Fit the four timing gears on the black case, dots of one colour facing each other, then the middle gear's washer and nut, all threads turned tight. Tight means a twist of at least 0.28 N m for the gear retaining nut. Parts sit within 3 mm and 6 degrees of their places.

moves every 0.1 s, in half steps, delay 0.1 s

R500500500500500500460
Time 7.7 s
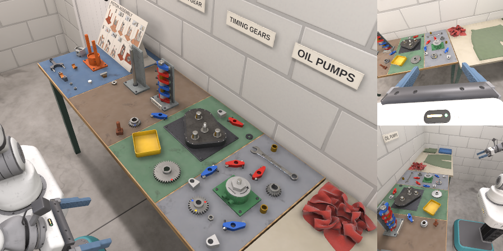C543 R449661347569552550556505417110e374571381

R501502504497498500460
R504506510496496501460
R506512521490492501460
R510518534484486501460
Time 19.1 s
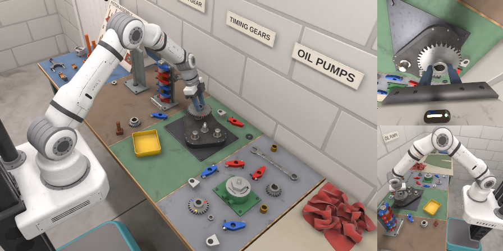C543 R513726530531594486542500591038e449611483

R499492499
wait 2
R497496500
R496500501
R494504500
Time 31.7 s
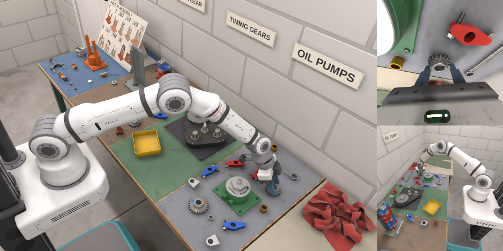C543 R584746433541590484536500593050e489635433

hold
hold
R500500500
hold
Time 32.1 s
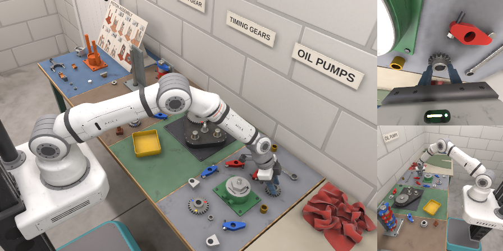C543 R584745433541590484537500593038e489635433

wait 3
R500492500
R500482500
R499462501500498500500
R497444503499494501500
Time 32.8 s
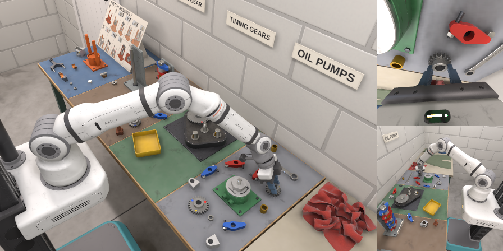C543 R584744433541590484537500593037e488634433

R492426512496482501500
R483420526493470501500
R473424541490456501500
R466436551489448502500
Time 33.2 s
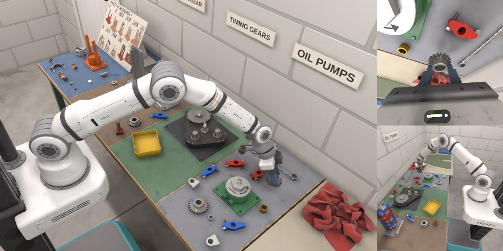C543 R583730436542590486525503597037e483623433

R460454559489444502500
R455468566489442502500
R452478569490442501500
R451482570493442501500
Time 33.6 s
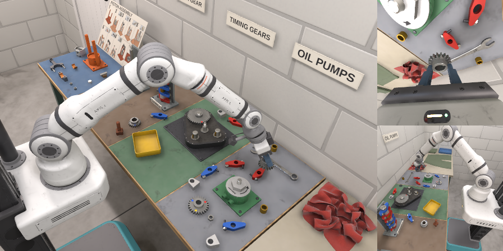C543 R574720448545589496485512598037e476611436

R451486570496442501500
R451488573497440503500
R449490575499440501500
R448490573503442500500
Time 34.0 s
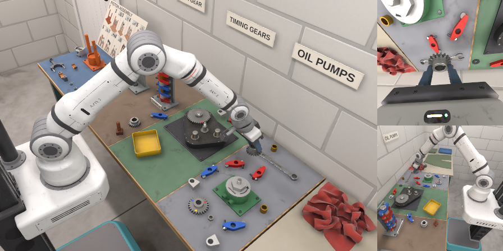C543 R564717463542590511446515583037e470605439

R446494574504442502500
R446494574504440502500
R446496574504440502500
R445498573506440503500
